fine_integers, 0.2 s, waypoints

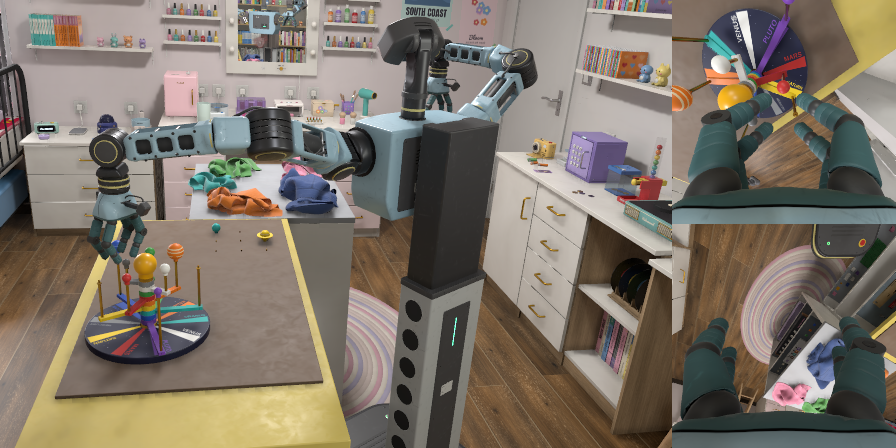R 354 -442 371, 0 0 -100, 0 100 0, 112, tips 19 -66 131, 19 66 131, -19 66 131, -19 -66 131. L 158 737 230, 0 1 -100, -32 95 1, 24, tips 19 20 131, 19 -20 131, -19 -20 131, -19 20 131. Base. Camera -1008 1180 766, 70 -62 -36, -65 -76 5
35397,-44194,37119,0,31399,-43,11170,1858,-6587,13115,1857,6572,13120,-1857,6572,13120,-1857,-6571,13121,15845,73695,23049,-5071,30999,92,2407,1903,2009,13079,1857,-2017,13085,-1857,-2032,13059,-1857,2004,13081,0,0,0

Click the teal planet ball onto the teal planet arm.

35427,-44191,37103,-2,31407,-20,11170,1858,-6583,13116,1857,6567,13123,-1857,6567,13123,-1857,-6567,13123,15850,73587,23027,-4965,31032,-62,2400,1901,2003,13082,1857,-2007,13090,-1857,-1998,13063,-1857,1985,13087,-1,5,-502
